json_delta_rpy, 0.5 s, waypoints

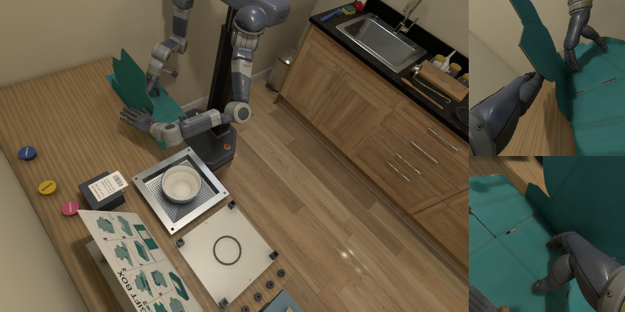R 398 -3 802, -9 -2 -100, 96 25 -10, 87, tips 15 -5 124, 21 97 126, 4 98 125, -12 99 122, -28 98 106. L 532 153 835, 9 -38 -92, -20 90 -39, 28, tips 56 -104 73, 26 -140 101, 5 -153 102, -18 -145 97, -40 -123 85. Base. Camera 866 848 1814, -49 -30 -82, -74 64 21

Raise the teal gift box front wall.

{"right": {"position": {"x": -2.5, "y": -1.9, "z": -5.1}, "rotation": {"roll": -0.7, "pitch": 3.1, "yaw": -0.1}, "grip": 0.97, "thumb": {"thumb_x": 0.0, "thumb_y": 0.6, "thumb_z": 0.0}, "index": {"index_x": 0.0, "index_y": 1.0, "index_z": -1.0}, "middle": {"middle_x": -1.0, "middle_y": 11.3, "middle_z": 1.3}, "ring": {"ring_x": -0.1, "ring_y": 0.7, "ring_z": 0.0}, "little": {"little_x": -0.3, "little_y": 2.2, "little_z": -0.7}}, "left": {"position": {"x": 47.8, "y": 100.3, "z": -11.7}, "rotation": {"roll": -1.7, "pitch": -0.7, "yaw": 12.5}, "thumb": {"thumb_x": 1.0, "thumb_y": 0.5, "thumb_z": 0.8}, "index": {"index_x": 0.8, "index_y": -2.6, "index_z": -3.3}, "middle": {"middle_x": 0.2, "middle_y": 0.2, "middle_z": 0.1}, "ring": {"ring_x": -0.1, "ring_y": -0.2, "ring_z": 0.4}, "little": {"little_x": 0.0, "little_y": 0.7, "little_z": 0.6}}, "base": {"forward": 0.0, "left": 0.1, "turn_left": 0.0}}
